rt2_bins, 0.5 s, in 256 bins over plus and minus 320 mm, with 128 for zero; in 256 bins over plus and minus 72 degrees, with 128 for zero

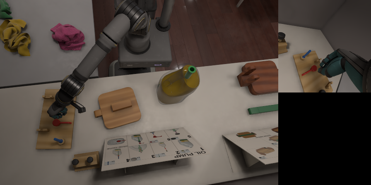R 471 -349 203, 0 0 -100, 40 -92 0, 5, tips 13 30 104, 18 47 105, 3 48 105. Base. Camera 685 -77 1020, -35 8 -93, 6 100 6

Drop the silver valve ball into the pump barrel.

0 105 172 157 129 128 135 255 128 128 128 128 128 128 128 128 128 128 128 128
